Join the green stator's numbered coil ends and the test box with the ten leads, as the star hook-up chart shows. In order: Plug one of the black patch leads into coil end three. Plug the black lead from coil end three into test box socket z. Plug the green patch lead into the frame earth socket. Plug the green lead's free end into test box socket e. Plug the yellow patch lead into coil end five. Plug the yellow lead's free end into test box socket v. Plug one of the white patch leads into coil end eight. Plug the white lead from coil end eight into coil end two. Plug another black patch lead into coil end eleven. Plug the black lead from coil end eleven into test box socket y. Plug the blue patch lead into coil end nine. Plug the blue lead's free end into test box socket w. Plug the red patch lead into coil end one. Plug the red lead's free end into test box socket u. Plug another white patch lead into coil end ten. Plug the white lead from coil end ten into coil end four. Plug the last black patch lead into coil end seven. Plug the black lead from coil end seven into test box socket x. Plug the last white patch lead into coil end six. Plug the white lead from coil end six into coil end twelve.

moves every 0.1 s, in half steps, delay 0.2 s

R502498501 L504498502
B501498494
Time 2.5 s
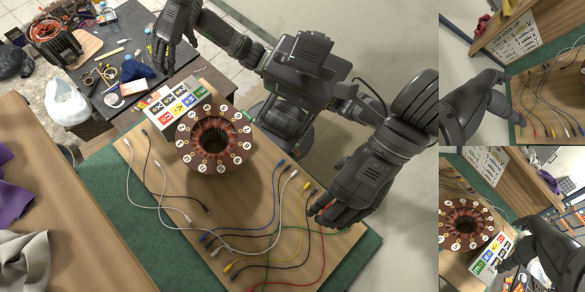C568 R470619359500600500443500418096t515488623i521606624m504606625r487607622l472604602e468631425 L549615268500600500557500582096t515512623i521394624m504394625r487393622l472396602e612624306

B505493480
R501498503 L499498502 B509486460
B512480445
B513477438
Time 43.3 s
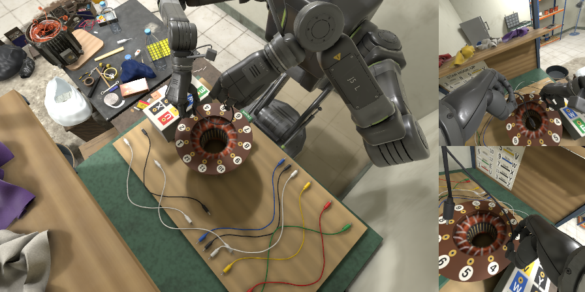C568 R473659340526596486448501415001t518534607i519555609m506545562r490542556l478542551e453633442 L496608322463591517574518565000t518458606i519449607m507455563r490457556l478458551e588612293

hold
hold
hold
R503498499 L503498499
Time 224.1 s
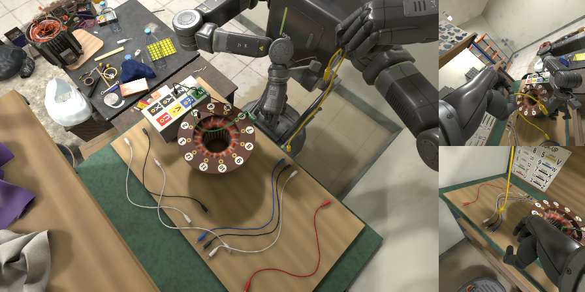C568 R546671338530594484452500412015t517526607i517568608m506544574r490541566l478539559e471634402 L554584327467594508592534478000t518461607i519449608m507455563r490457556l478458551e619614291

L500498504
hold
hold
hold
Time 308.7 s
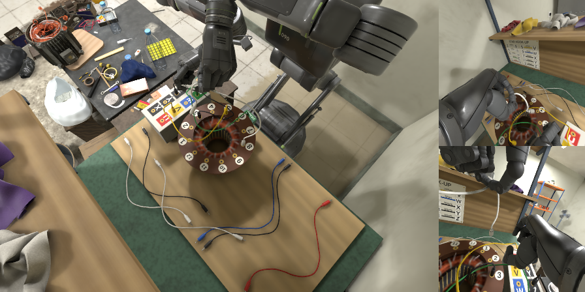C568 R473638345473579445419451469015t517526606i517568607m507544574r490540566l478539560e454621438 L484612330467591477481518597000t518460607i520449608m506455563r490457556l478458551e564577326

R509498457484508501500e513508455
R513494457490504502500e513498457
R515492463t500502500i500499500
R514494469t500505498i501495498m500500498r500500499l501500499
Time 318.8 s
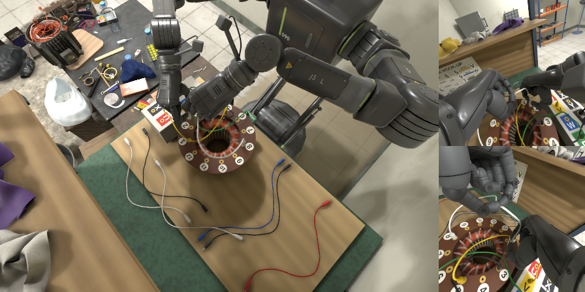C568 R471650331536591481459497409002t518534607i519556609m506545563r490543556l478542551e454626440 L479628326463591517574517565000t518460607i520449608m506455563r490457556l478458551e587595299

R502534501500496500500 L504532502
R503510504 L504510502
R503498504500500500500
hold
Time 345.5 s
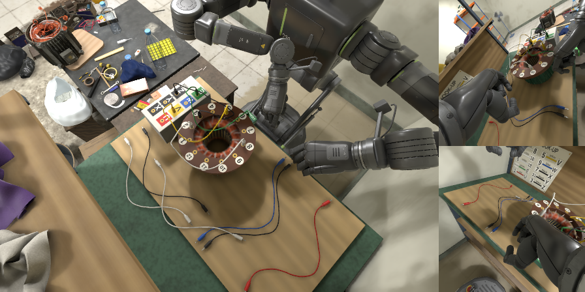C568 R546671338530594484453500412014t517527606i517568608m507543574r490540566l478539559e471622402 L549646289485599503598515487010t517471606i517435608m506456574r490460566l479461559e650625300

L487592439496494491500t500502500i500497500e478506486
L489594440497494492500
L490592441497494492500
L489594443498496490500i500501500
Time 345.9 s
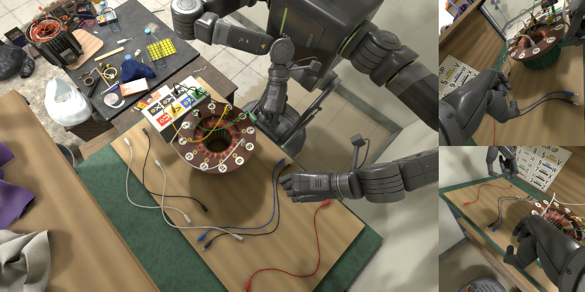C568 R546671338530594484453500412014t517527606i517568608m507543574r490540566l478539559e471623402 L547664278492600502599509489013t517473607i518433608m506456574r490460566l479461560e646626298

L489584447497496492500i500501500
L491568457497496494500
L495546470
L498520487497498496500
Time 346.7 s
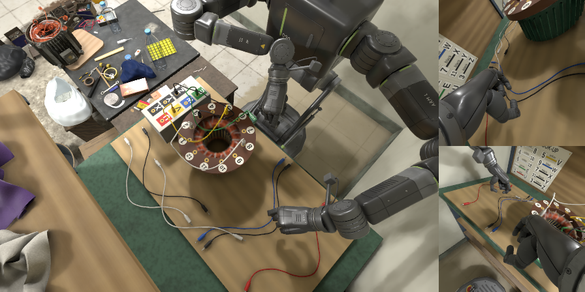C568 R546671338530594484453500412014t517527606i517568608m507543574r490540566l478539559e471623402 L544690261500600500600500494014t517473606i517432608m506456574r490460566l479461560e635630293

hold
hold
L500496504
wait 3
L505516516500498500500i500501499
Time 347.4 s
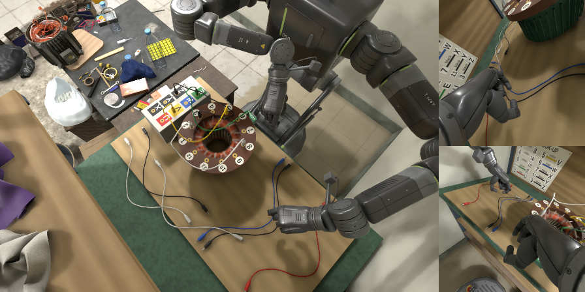C568 R546671338530594484453500412014t517527606i517568608m507543574r490540566l478539559e471623402 L544689261500600500600500494014t517473606i517432608m506456574r490460566l479461560e636630293

L509536530499496502500t500496499i500505498m500500499r500500499l500500499
L513554543500494500500t500498500i500502500m500501500r499500500l500500501e525506509
Re501496498 L513556543500494500500t500496501i500504501m500501500l500500501e520504508
L510548532t500497501i500504501m500500501
L505538521501498503500
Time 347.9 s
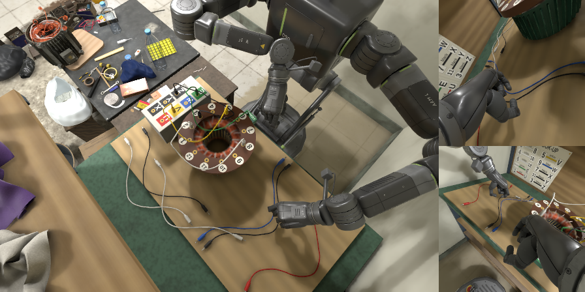C568 R546671338530594484453500412014t517527606i517568608m507543574r490540566l478539559e471623402 L546696266500600500600500497010t517471606i518435607m506457574r490460566l479461559e638631294

L502532510500498500500i500501500m500499500r501500500
L500524504t501495497i501507497m500500498r501500498l500500498
Lt500501500i500501500m500499500r501500500l500500499
L501504503t500499499i500503499
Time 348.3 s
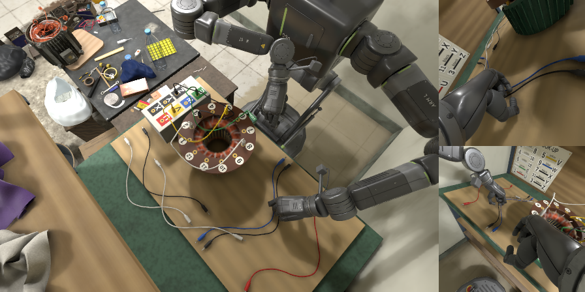C568 R546671338530594484453500412014t517527606i517568608m507543574r490540566l478539559e471622402 L547705270500600500600500499005t517468607i518438608m506457574r490460566l479461560e640632295

Lt500501501i500497502m500500501r500500501
Lt500496501i500503502
hold
Lt500496500
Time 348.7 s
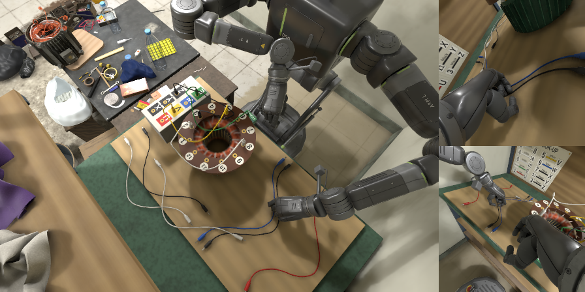C568 R546671338530594484453500412014t517527606i517568608m507543574r490540566l478539559e471622402 L547707270500600500600500499002t518466606i519441607m506457574r491460566l478461559e639633294

Lt500497500i500498501
hold
Lt500498500
Lt500497500i499498501
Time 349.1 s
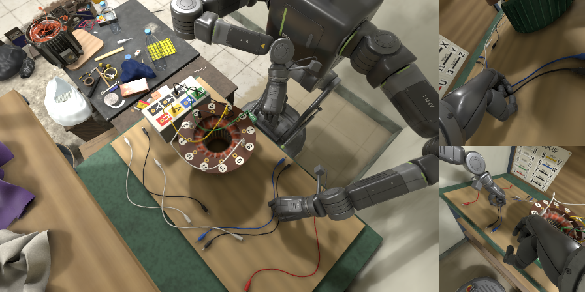C568 R546671338530594484453500412014t517527606i517568608m507543574r490540566l478539559e471622402 L547706270500600500600500499000t518462607i519443607m506457574r491460566l478461559e639633294

Lt500496500
Lt500496500
Lt500496500
Lt500496500
Lt500496500
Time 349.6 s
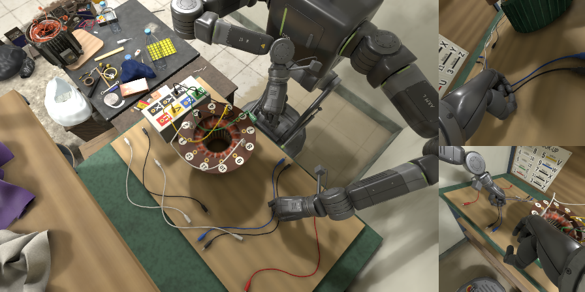C568 R546671338530594484453500412014t517527606i517568608m507543574r490540566l478539559e471622402 L547707270500600500600500499000t518458607i518442607m506457574r491460566l478461559e639633294

Lt500499498i500502500
Lt501494495i501507498m500500498r499500498l501500499
Lt502489491i502512494m500500497r500500497l501500497
Lt503485489i503514492m500500497r500500497
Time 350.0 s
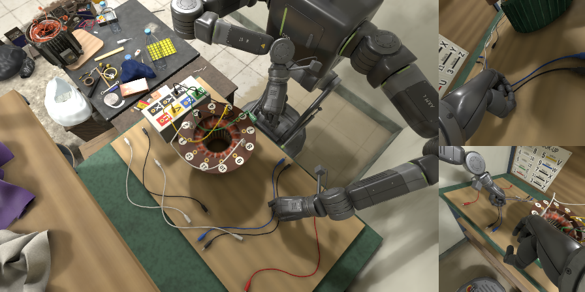C568 R546671338530594484453500412014t517527606i517568608m507543574r490540566l478539559e471622402 L547707270500600500600500499000t518455606i519443606m506457574r490460566l479461559e639633294

Li503514492m500500497r500500497
Lm500500497r500500497l501499498
Lm500500497r500500497l501499498
L501488503m500500497r500500497l500499498
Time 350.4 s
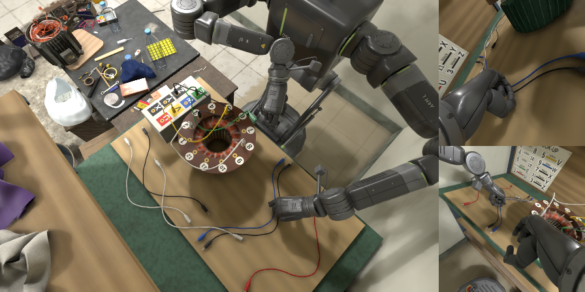C568 R546671338530594484453500412014t517527606i517568608m507543574r490540566l478539559e471622402 L547707270500600500600500499000t518453605i519444606m506457570r490460562l479461556e639633294

L501468503m500500497r500500497l500500498
L501452503m500500497l500500498
L499446502m500500497r500499498l500499498
L501460503m500499498
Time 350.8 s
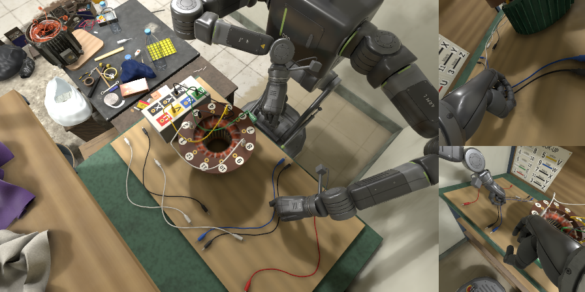C568 R546671338530594484453500412014t517527606i517568608m507543574r490540566l478539559e471622402 L547703270500600500600500499000t518453605i519444606m506457566r491460559l479460553e640632295

L499478502m500499498r499499499l500499499
Lm500499499r499499499l500499499
L499498502m500499499
Lt503487490r500499499
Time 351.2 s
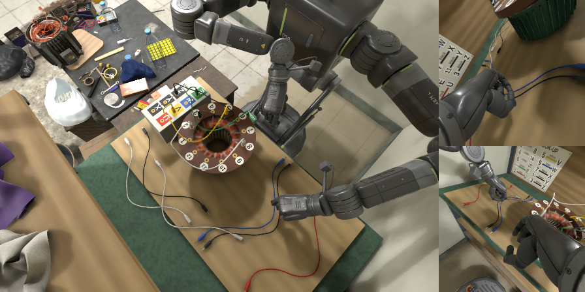C568 R546671338530594484453500412014t517527606i517568608m507543574r490540566l478539559e471622402 L547697270500600500600500499000t518453605i519444606m506456563r490459557l479459552e641631295

Lt502492494i502508496m500499498r500499498l500499498
Lt501497496i501504498m500499497r500499498
L500498504t500502500i500499501r500499498
Lt499503500i499498501m500500501r500499500l500501501
Li499498501m500501504r500500503l501502503
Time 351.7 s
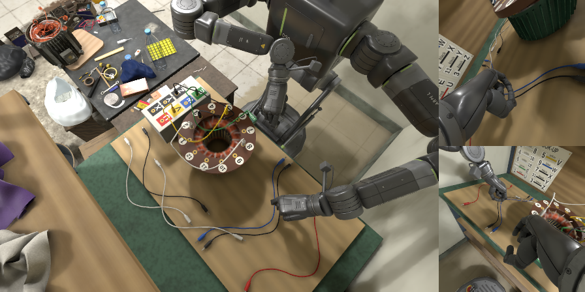C568 R546671338530594484453500412014t517527606i517568608m507543574r490540566l478539559e471622402 L547697270500600500600500499000t518455605i520444606m506454561r490458555l478457550e641631295

Li500499500m500502506r500501504l501502504
Lt501493496i501506497m500501505r500501504
L499498502t502491494i502508495m500501503
Lt501497498i501504498m500500503r500500502l500500502
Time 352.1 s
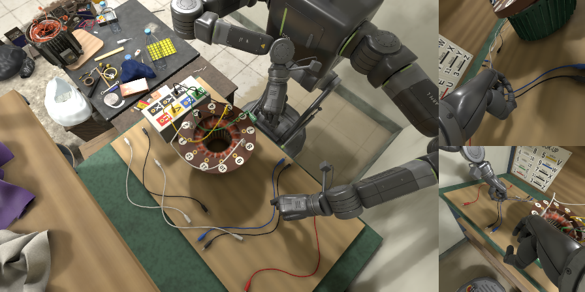C568 R546671338530594484453500412014t517527606i517568608m507543574r490540566l478539559e471622402 L547697270500600500600500499000t518457605i519442607m506456565r490458558l479459553e641631295

Lt500507501i500498501m500501505r500500503
Lt499513503i498494502m500500506r500500504l501503504
Lt499513503m500500505l501502504
Lt499508501m500500503
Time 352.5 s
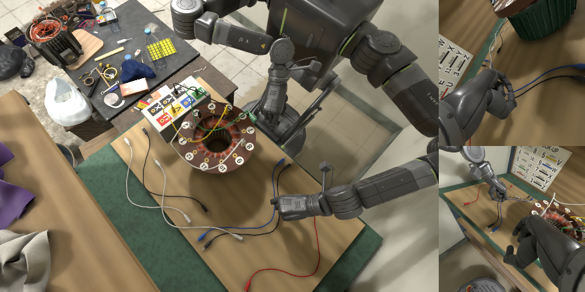C568 R546671338530594484453500412014t517527606i517568608m507543574r490540566l478539559e471622402 L547697270500600500600500499000t518456604i520444606m506456569r490458560l478459555e641631295

Lt500502500r500500502
Ll500499501
L501500507r500501501
L502514517500494500500t500499500i500501500r500501501
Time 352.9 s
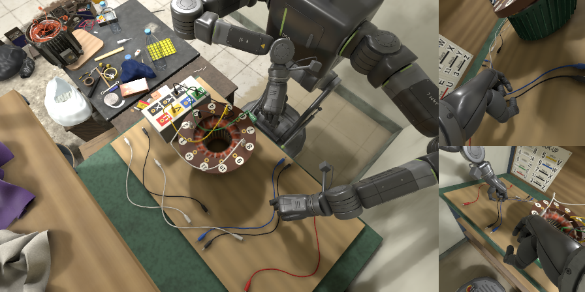C568 R546671338530594484453500412014t517527606i517568608m507543574r490540566l478539559e471622402 L547697270500600500600500499006t517468607i518438608m506457574r490458565l479461559e641631295

L504528527500488500500
L504534527500490500500r500501501
L503532520499494502500
L502528510500496500500
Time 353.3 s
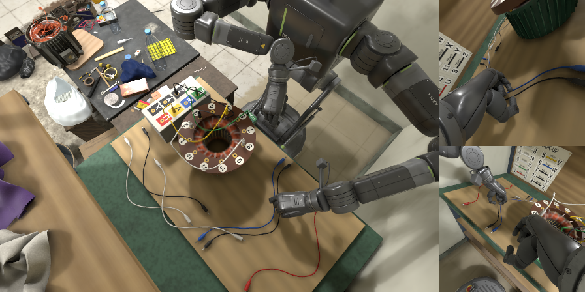C568 R546671338530594484453500412014t517527606i517568608m507543574r490540566l478539559e471622402 L547701273500600500600500504004t518467607i518439608m506457574r490459565l479461559e642631296

L502520505
L510508503
L519502503
L525500504
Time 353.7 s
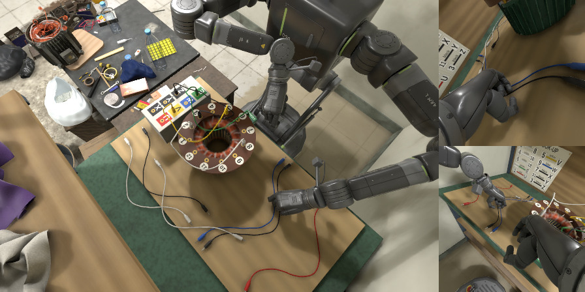C568 R546671338530594484453500412014t517527606i517568608m507543574r490540566l478539559e471622402 L548707275500600500600500506004t518467607i518439608m506457574r490460566l479461559e642633296

L525500504
L525500504
L523500503
L507500504
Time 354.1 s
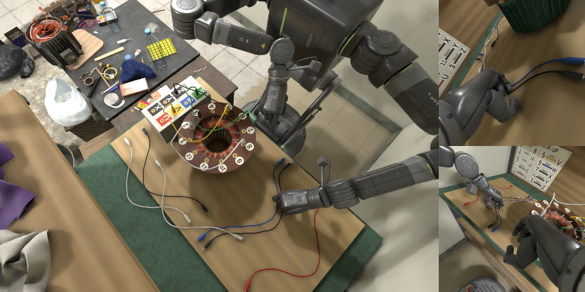C568 R546671338530594484453500412014t517527606i517568608m507543574r490540566l478539559e471622402 L552707275500600500600500506005t518467607i518438608m506457574r490460566l479461559e645633297

L495498502i499501500
L492498503
hold
hold
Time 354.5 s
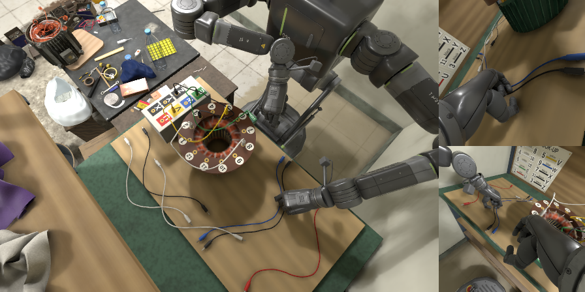C568 R546671338530594484453500412014t517527606i517568608m507543574r490540566l478539559e471622402 L553707275500600500600500506004t518467607i518440608m506457574r490460566l479461559e647633298

L497498501t500501500i499499500
L492498503t500504500i499495500
L486500502t500503500
L481500501t500507500i498491500e484494492
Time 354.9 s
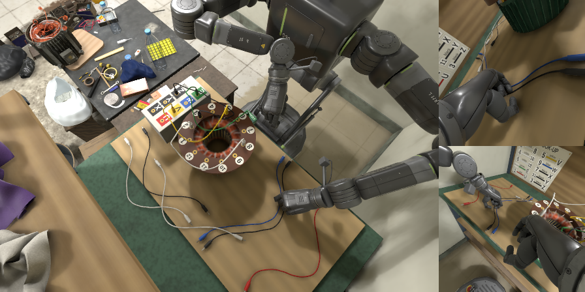C568 R546671338530594484453500412014t517527606i517568608m507543574r490540566l478539559e471622402 L553707275500600500600500506004t517467607i518439608m506457574r490460566l479461559e647633298

L482498500t500503500i499495500
L481498501t499507501i498491500
L483500502t499504500i498493500
L490498502
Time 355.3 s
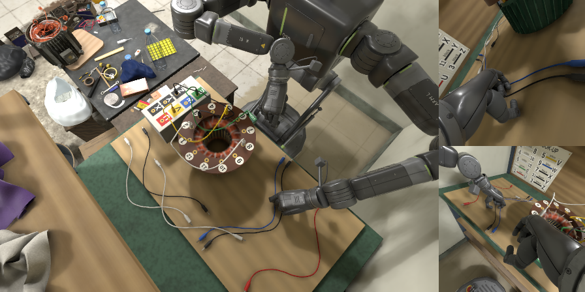C568 R546671338530594484453500412014t517527606i517568608m507543574r490540566l478539559e471622402 L549707275500600500600500506014t517473607i517431607m506457574r490460566l479461559e644632296

hold
L502488501t500496499i500502500
L505478503t501490497i501509498m500500497r500500497l500500498
L516480504t502484495i503516495
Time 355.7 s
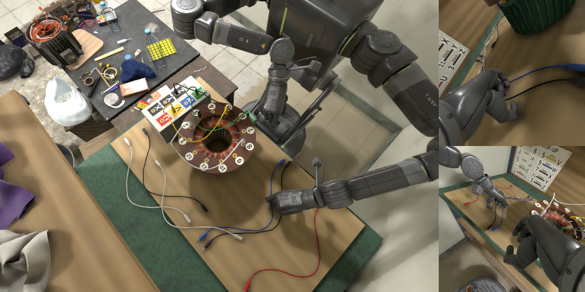C568 R546671338530594484453500412014t517527606i517568608m507543574r490540566l478539559e471622402 L548706275500600500600500506020t516476606i516426607m506457574r490460566l479461559e642632296

L525490504t502485495i503515494m500500497r500500497l501500497
L519496503t500505502i500499502m500500503r500500502l500500502
Lt499510504i498495505
Lt499506503i499500503m500500501r500499501l500500501
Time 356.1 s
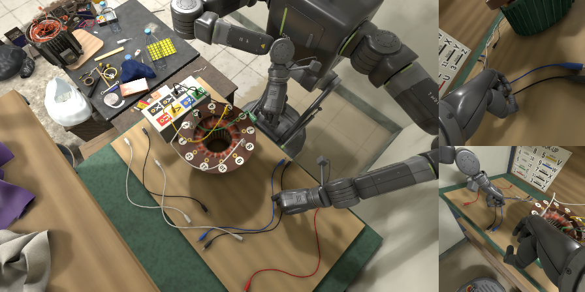C568 R546671338530594484453500412014t517527606i517568608m507543574r490540566l478539559e471622402 L551704275500600500600500506000t518461602i519441602m506457571r490460563l479461557e645632297

Lt500503501i500498501m500500501r500500501l500500501
Lt500500501i500501501
L495498502t500499500i500501500m500500501
L489500503t501494498i501506498m500500498r500500498l500500498
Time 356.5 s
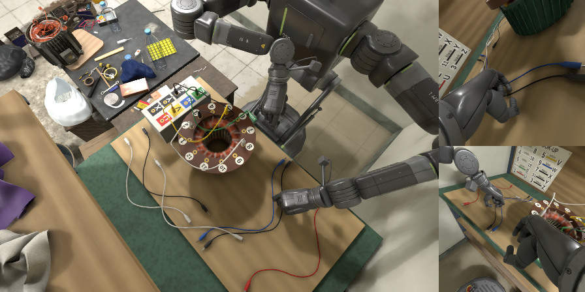C568 R546671338530594484453500412014t517527606i517568608m507543574r490540566l478539559e471622402 L551704275500600500600500506008t517470606i518437607m507457574r490460565l479461559e646632297

L489504503t500498500i500501500m500499500r499500500l501500500
L492508503t501495498i501505498m500500499r500500499l500500499
L495510502t500501501i500499501m500500501r500500501l500500501
L499510502t500498499i500503499
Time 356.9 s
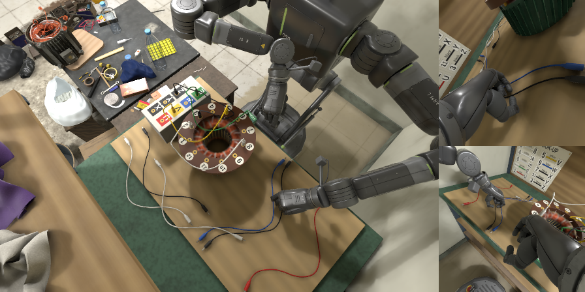C568 R546671338530594484453500412014t517527606i517568608m507543574r490540566l478539559e471622402 L550705275500600500600500506004t518467605i518439607m507456573r490460565l479461559e644632297

L501506503t499502502i499498502
L501502503
hold
Lt500498500i500501501
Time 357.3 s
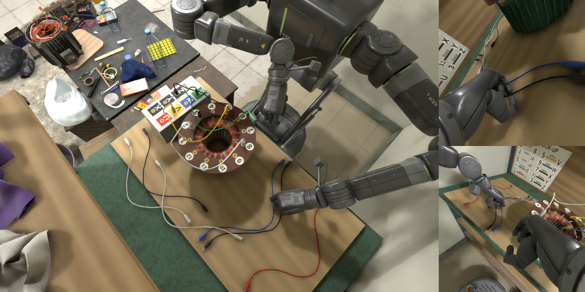C568 R546671338530594484453500412014t517527606i517568608m507543574r490540566l478539559e471622402 L549707275500600500600500506002t518466606i518441607m507457574r490460566l478461559e643632296

Lt500495500i500504501
hold
Li501505500
Li501505500
Lt500499500i501505500
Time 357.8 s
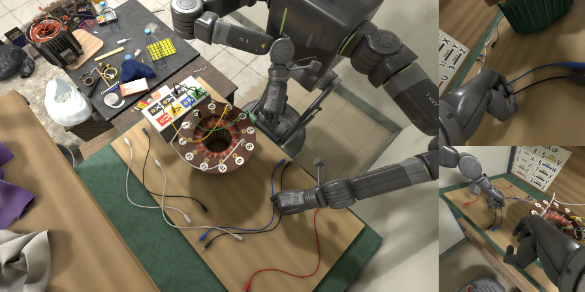C568 R546671338530594484453500412014t517527606i517568608m507543574r490540566l478539559e471622402 L549707275500600500600500506000t517462606i518443608m507457574r490460566l478461559e643632296

Lt500499500i500504500
Lt500497500i500504499
Lt500496500i500504499
Lt500495500i501504499
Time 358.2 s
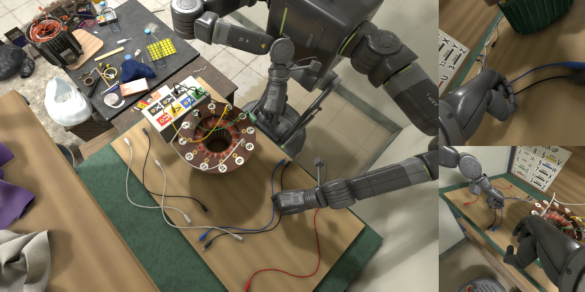C568 R546671338530594484453500412014t517527606i517568608m507543574r490540566l478539559e471622402 L549707275500600500600500506000t518462607i519448608m507457574r490460566l478461559e643632296

Lt501496498i501504498
Lt501490493i502510493m500500498r500499498l501500498
Lt502484488i503516488m500500497r500500497
Lt502482488i503517488m500500497l501500497
Lm500500497r500500497
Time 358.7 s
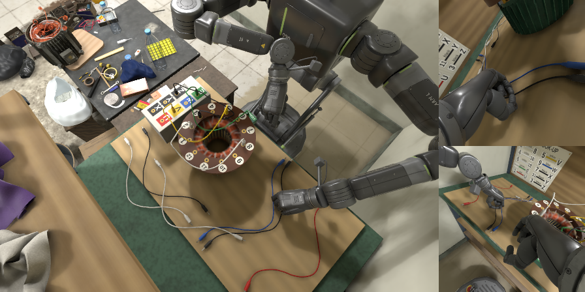C568 R546671338530594484453500412014t517527606i517568608m507543574r490540566l478539559e471622402 L549707275500600500600500506000t518461607i520448608m507457574r490460565l479461559e643632296

Lm500500497r500500497l501500498
Lm500500497r500500497l500500498
Lm500500497r500500497l500500498
Lm500500497l500500498
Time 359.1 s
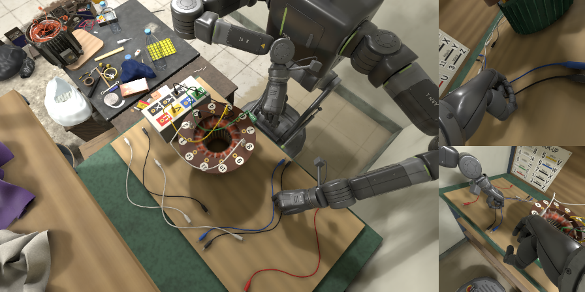C568 R546671338530594484453500412014t517527606i517568608m507543574r490540566l478539559e471622402 L549707275500600500600500506000t518460607i519449608m507457570r490460562l479461556e643632296

L501498503m500500497r500499497l500499498
L501482503m500500497l500499498
L501462503
L499448502m500499498r499499499l500499499
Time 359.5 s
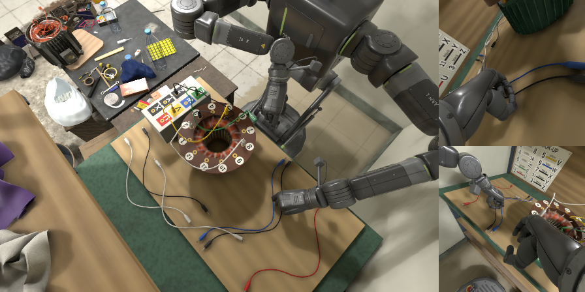C568 R546671338530594484453500412014t517527606i517568608m507543574r490540566l478539559e471622402 L549707275500600500600500506000t518460607i519449608m507456565r491460558l479460553e644632296

L499450502l500499499
L499466502m500499499r499499499
Lr500499499l500499499
Lr500498499
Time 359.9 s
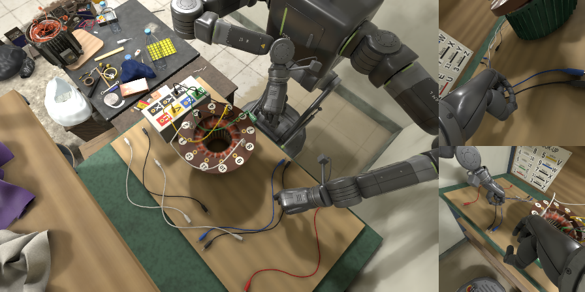C568 R546671338530594484453500412014t517527606i517568608m507543574r490540566l478539559e471622402 L549698275500600500600500506000t518461607i519449608m507456563r490459557l478459552e645631297

hold
hold
L497470514500504504500
L495440527500508509500
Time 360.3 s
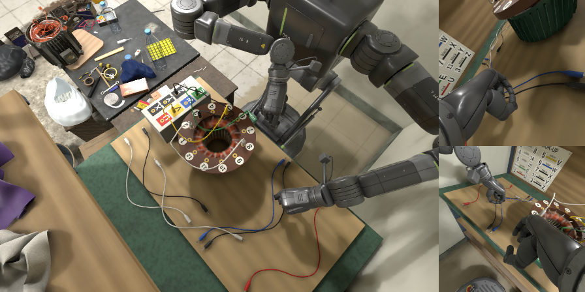C568 R546671338530594484453500412014t517527606i517568608m507543574r490540566l478539559e471622402 L549697275500600500600500506000t518461607i519449608m507455563r490457556l478458551e645631297

L492412537501510512500
L492400541502512514500
L490394545502512514500
L491396547502512514500
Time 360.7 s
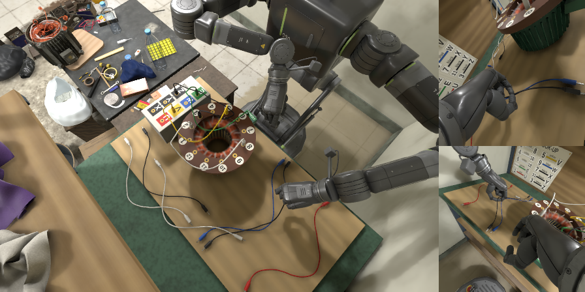C568 R546671338530594484453500412014t517527606i517568608m507543574r490540566l478539559e471622402 L548687279495600500600505502000t518461607i519449608m507455563r490457556l478458551e648630299

L494396554502514514500
L500402561502514514500
L507408569502512514500
L510414575502510513500
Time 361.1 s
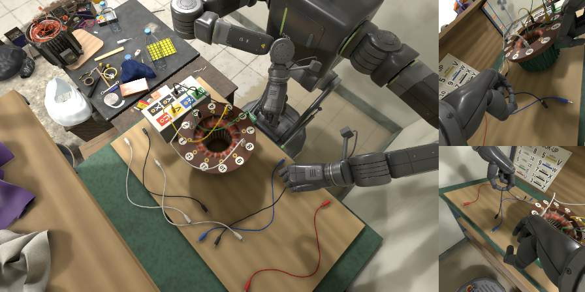C568 R546671338530594484453500412014t517527606i517568608m507543574r490540566l478539559e471622402 L546666288485599502599515493000t518461607i519449608m507455563r490457556l478458551e652628301

L518420582502510513500
L521428585502510513500
L525434590502510513500
L525438590502510510500
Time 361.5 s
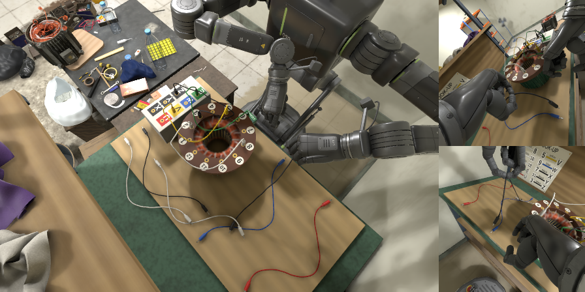C568 R546671338530594484453500412014t517527606i517568608m507543574r490540566l478539559e471622402 L548649303476597504596525486000t518461607i519449608m507455563r490457556l478458551e657627304

L523440585503508508500
L517438570503508506500
L511440544502506505500
L504442522
